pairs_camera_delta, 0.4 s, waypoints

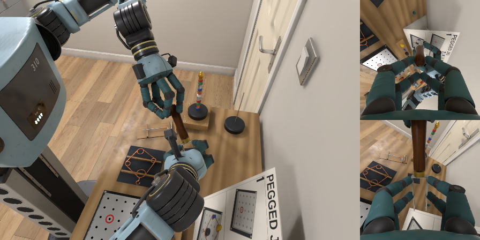R 25 81 557, 15 -19 97, 92 -33 -20, 24, tips 18 -21 130, 19 20 130, -19 20 130, -19 -20 130. L -27 -21 536, 36 93 13, 71 -18 -68, 16, tips 19 16 131, 19 -17 131, -19 -6 128, -19 7 128. Base. Camera 699, 1 -65 -76

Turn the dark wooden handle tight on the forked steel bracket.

R: position x=+0 y=+0 z=+0 rotation rx=+0.1 ry=+0.0 rz=+0.0 grip=-15 thumb thumb_x=+0 thumb_y=+26 thumb_z=-12 index index_x=-1 index_y=-41 index_z=-26 middle middle_x=-1 middle_y=-41 middle_z=-27 ring ring_x=-1 ring_y=+41 ring_z=-26 | L: position x=-6 y=+0 z=+18 rotation rx=+22.0 ry=+55.5 rz=+8.0 grip=-14 thumb thumb_x=+0 thumb_y=-2 thumb_z=-1 index index_x=+0 index_y=+4 index_z=-1 middle middle_x=+0 middle_y=-6 middle_z=+2 ring ring_x=+0 ring_y=+6 ring_z=+2 | base forward=+0 left=+0 turn_left=+0.0
